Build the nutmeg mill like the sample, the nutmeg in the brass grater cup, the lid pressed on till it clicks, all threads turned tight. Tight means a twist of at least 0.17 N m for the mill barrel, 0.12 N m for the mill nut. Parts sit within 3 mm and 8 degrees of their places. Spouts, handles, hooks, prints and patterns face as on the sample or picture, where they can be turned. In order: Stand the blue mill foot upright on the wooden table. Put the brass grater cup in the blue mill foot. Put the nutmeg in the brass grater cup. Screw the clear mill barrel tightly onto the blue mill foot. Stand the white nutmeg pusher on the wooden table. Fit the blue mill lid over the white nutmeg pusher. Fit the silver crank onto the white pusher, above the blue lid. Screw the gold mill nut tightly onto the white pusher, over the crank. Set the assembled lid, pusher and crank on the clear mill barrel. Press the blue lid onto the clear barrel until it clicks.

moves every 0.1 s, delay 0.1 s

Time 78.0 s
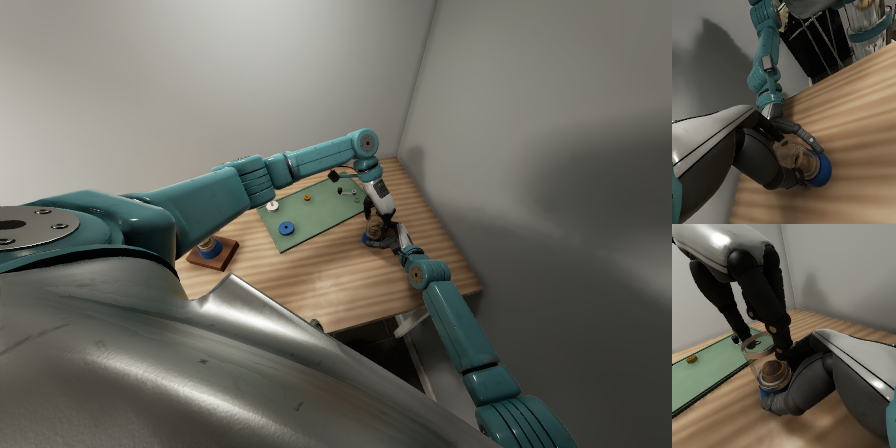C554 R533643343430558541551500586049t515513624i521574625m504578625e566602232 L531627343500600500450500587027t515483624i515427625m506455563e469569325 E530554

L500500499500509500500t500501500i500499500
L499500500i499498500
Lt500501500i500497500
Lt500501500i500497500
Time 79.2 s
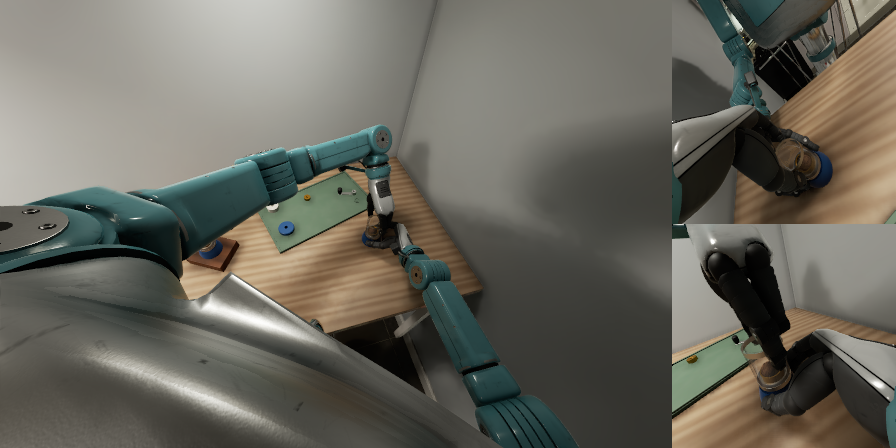C554 R533643343429558541550500586049t515513624i521574625m504578625e567602232 L531627343500600500463500593035t515488624i515420625m506457573e470569325 E530554

L499500501500459500500e451515501
L499500501500451500500
Rt501531493 L500499500500450500500
L501499500500450499500
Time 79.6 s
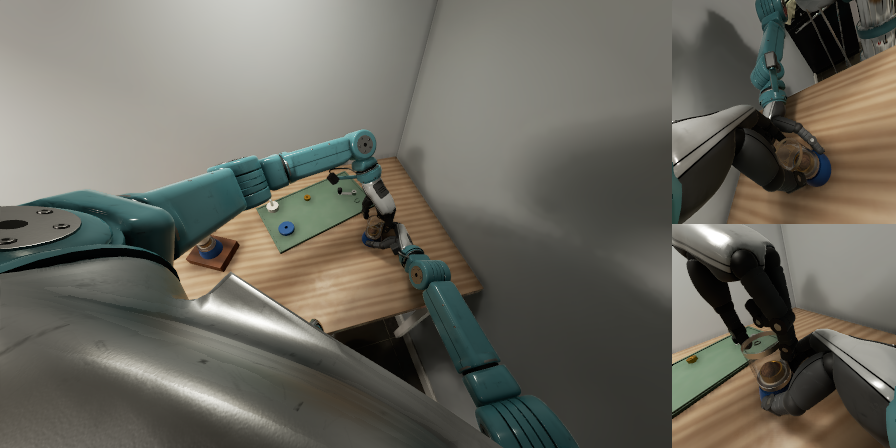C554 R533643343429558541550500586049t515513624i521574625m504578625e567602232 L531627343499600501417499556035t515488624i515420625m506456574e450575324 E530554

L500499500500450499500
L500500500499450499500
L500500500499450499500
L500499500500450499500
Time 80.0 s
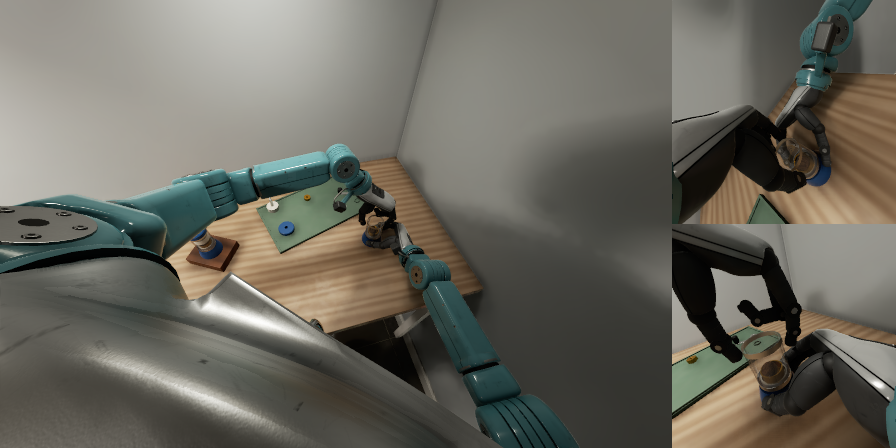C554 R533643343429558541550500586049t515513624i521574625m504578625e567602232 L531627343499600500401499486035t515488624i515420625m506456574e438580320 E530554

L500499501500450499500
L500500502500450500500
L500501501500450500500
L500500501500449500500
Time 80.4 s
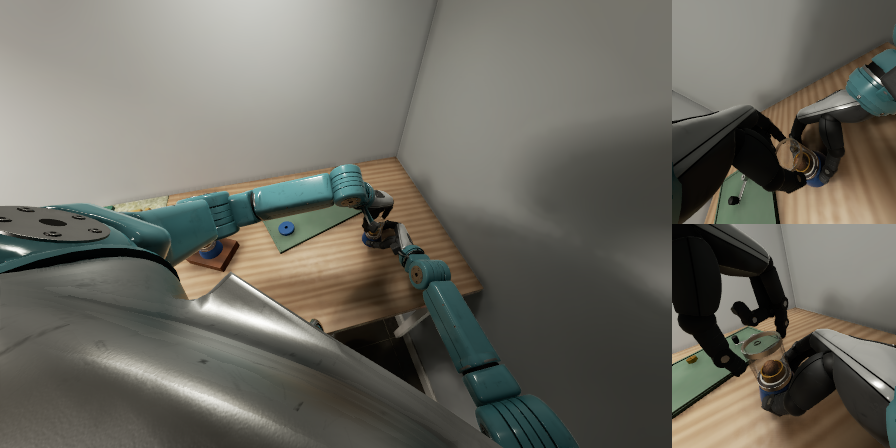C554 R533643343429558541550500586049t515513624i521574625m504578625e567602232 L531627343501600500436500423035t515488624i515420625m506456574e445589312 E530554

L500500500500449501500
L499501500500450501500
L499501500500450501500t500496500i500504500e548505485
L499501499499451502500t500495500i500505500
